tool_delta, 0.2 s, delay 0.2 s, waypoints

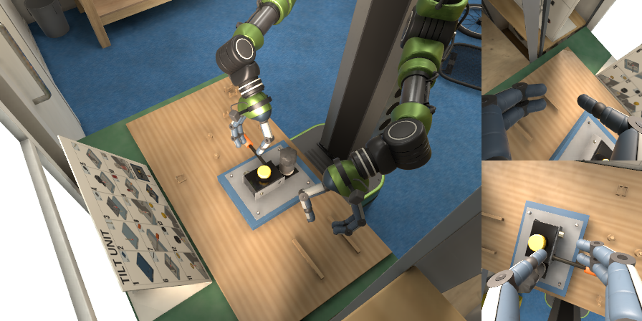R -2 734 539, -12 93 -35, -80 12 59, 44, tips 0 -31 146, 12 30 147, -12 30 146. L 147 682 284, -37 76 -54, -93 -24 29, 40, tips 0 29 130, 12 -28 130, -12 -28 131. Base. Camera 886, -3 83 56, 100 4 0

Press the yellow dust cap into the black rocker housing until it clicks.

R472549477509529527501t500500500i500500500m500499500 L500500501500500500499t500500500i500500500m500500500 B500500500
